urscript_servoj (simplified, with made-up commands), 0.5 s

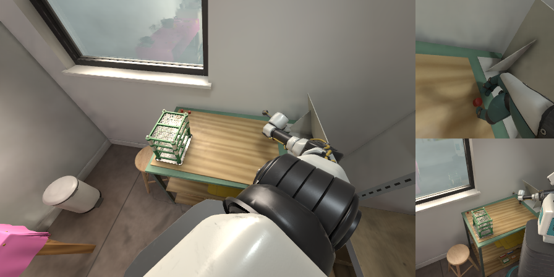R joints -14 57 60 25 -56 93, 206 -768 55, 0 0 -100, -15 -99 0, 34, tips 15 22 124, 24 71 125, 7 72 125, -10 40 66, -21 39 59. Torso joints 458. Base. Head -40 52. Camera 47 -56 754, 48 -40 -78, -64 -77 0
servoj([-0.2500, 1.0017, 1.0481, 0.4328, -0.9768, 1.6260])
rq_move(164)
set_thumb([0.015, 0.022, 0.124])
set_index([0.024, 0.071, 0.125])
set_middle([0.007, 0.072, 0.125])
set_ring([-0.010, 0.040, 0.066])
set_little([-0.021, 0.039, 0.059])
set_torso([0.458])
set_base([0.000, 0.000, 0.0000])
set_head([-0.6986, 0.8989])

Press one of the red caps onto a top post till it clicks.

servoj([-0.1509, 0.9273, 0.9320, 0.3601, -0.9321, 1.5669])
rq_move(186)
set_thumb([0.015, 0.027, 0.124])
set_index([0.024, 0.067, 0.125])
set_middle([0.007, 0.067, 0.125])
set_ring([-0.010, 0.041, 0.066])
set_little([-0.021, 0.038, 0.058])
set_base([0.000, 0.000, 0.0001])
